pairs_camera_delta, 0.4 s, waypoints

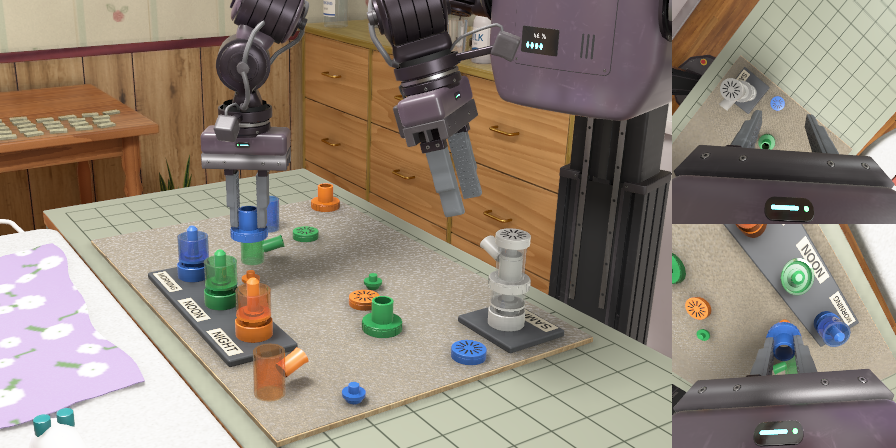R -118 -9 1179, 0 94 34, -100 -3 7, 25. L 137 -31 954, 28 94 21, -41 31 -86, 58. Base. Camera 1371, 1 -94 -35

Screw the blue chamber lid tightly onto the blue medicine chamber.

R: position x=-56 y=-31 z=-4 rotation rx=+0.5 ry=-35.1 rz=-13.0 grip=-6 | L: position x=-50 y=+16 z=+47 rotation rx=-7.8 ry=+37.1 rz=+5.2 | base forward=+0 left=+0 turn_left=+0.0
